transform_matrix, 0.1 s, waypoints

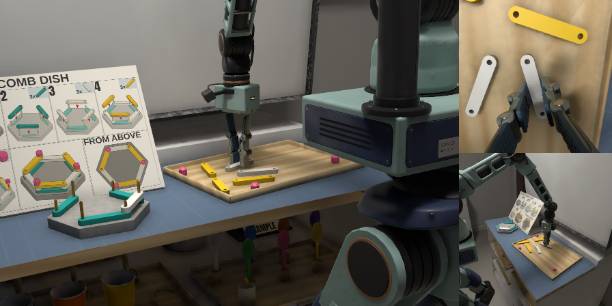R 569 31 30, 0 0 -100, 93 37 0, 17. Base. Camera -672 683 416, 86 -43 -26, -46 -89 -4
matrix: -0.369 0.929 0.001 0.569 0.929 0.369 -0.002 0.031 -0.003 0.000 -1.000 0.030; gripper: 0.017
base: 0.000 0.000 0.000

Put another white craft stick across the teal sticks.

matrix: -0.368 0.930 0.008 0.569 0.930 0.368 -0.001 0.034 -0.004 0.007 -1.000 0.061; gripper: 0.000
